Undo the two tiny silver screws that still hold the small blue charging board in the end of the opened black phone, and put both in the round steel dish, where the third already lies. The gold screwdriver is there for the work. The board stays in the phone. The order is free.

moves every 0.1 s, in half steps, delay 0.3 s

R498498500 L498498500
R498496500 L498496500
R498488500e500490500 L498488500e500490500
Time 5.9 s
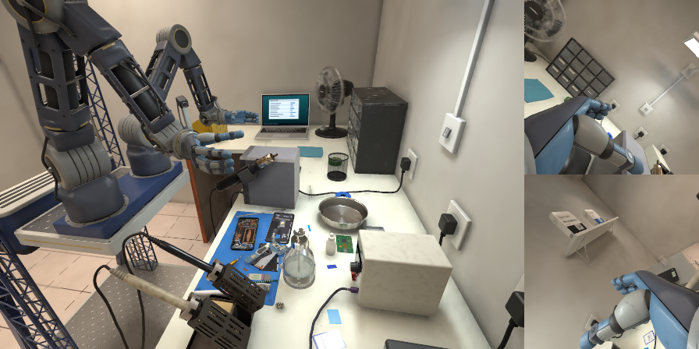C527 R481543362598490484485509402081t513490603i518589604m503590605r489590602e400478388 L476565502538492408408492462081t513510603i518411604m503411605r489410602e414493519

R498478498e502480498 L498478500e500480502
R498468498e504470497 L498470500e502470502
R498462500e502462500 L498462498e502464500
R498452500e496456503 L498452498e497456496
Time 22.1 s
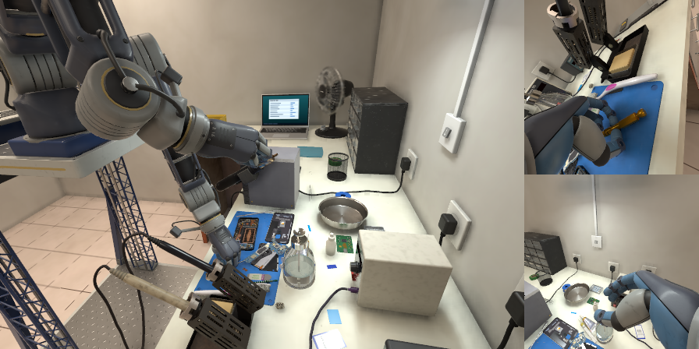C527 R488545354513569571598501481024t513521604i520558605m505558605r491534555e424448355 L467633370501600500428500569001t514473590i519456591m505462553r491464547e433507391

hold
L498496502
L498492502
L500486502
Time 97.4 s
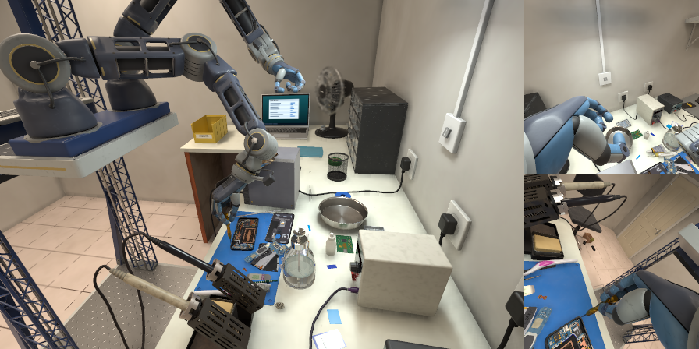C527 R468604388498599490405495469002t512533604i520545605m504548605r491532549e450507448 L515535447486571431402500520014t514479591i514442592m505464562r491466555e447440486

hold
R500498502498500500500
R502504502
R502512502498500498500
R500512502
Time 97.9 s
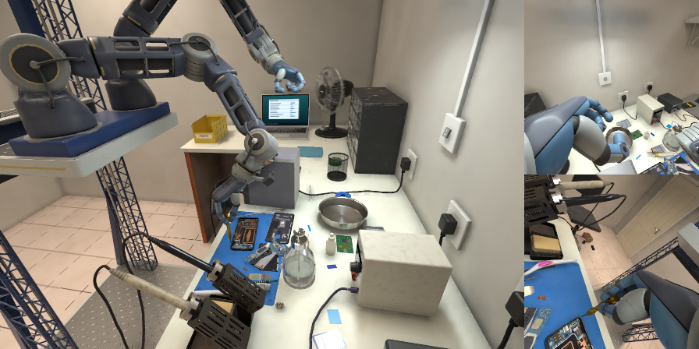C527 R468604388498599490405495469002t512533604i520545605m504548605r491532549e450507448 L515535447486571431402500520014t514479591i514442592m505464562r491466555e447440485

hold
R498500500
hold
hold
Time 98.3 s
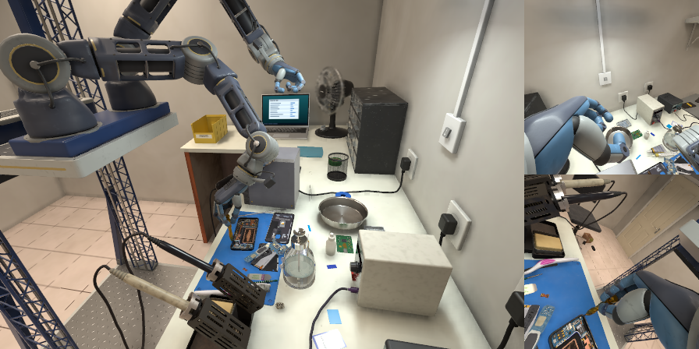C527 R469607388498599488405495469002t512533604i520545605m504548605r491532549e450509448 L515535447486571431402500520014t514479591i514442592m505464562r491466555e447440486

hold
R498500498
R498502498
hold
R498502500
R498504500
hold
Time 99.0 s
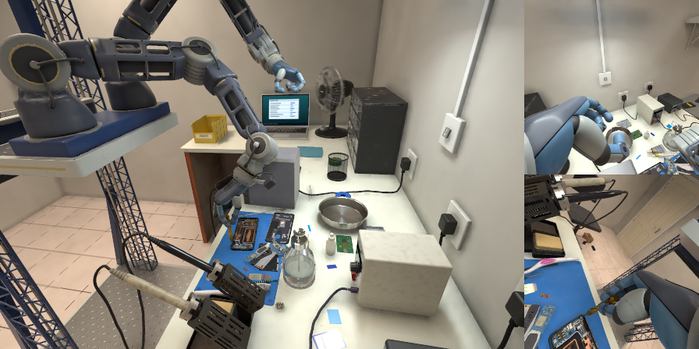C527 R469607388498599488405495469001t512533603i520545605m504548605r491532549e450510448 L515535447486571431402500520014t514479591i514442592m505464562r491466555e447440486

hold
R498500500
R498496500
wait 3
R500500498
R500502498
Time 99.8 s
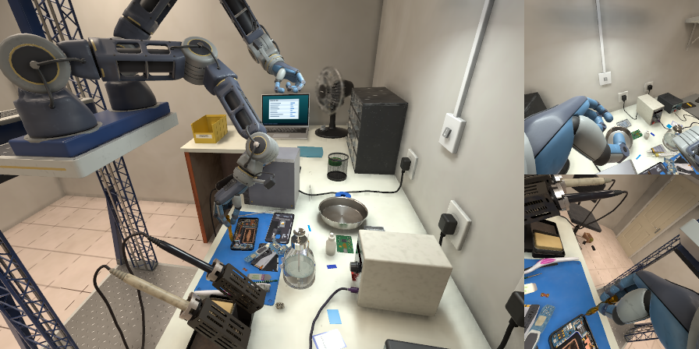C527 R469607388498599488405495469001t512533603i520545605m504548605r491532549e450510448 L515535447486571431402500520014t514479591i514442592m505464562r491466555e447440486

R498504500
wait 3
R498502500500482500500
R498502500500464500500
R496502503500444500500
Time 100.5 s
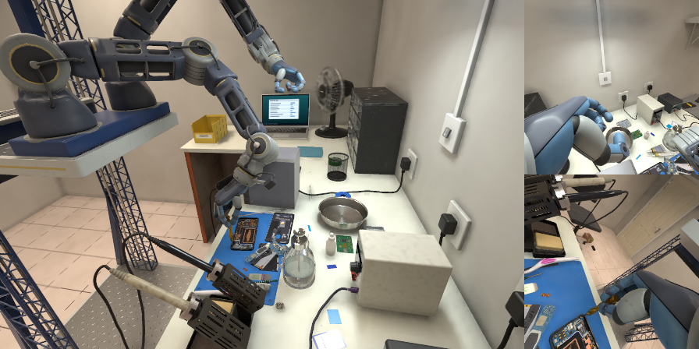C527 R469607388498599488405495469001t512533603i520545605m504548605r491532549e450510448 L515535447486571431402500520014t514479591i514442592m505464562r491466555e447440486

R496502503500426500500
R496502503500412500500
R496502501500402500500
R496502501500398500500
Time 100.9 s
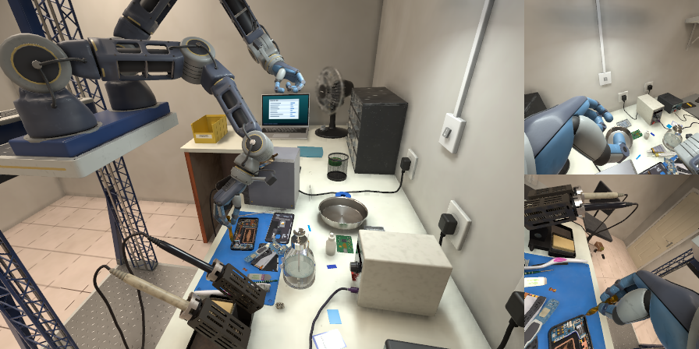C527 R469607388502599488420495441001t512533603i520545605m504548605r491532549e444509457 L515535447486571431402500520014t514479591i514442592m505464562r491466555e447440486

R494502501500398500500
R494502501498398498500
R496502501498398498500 L498498498
R496502501500398500500
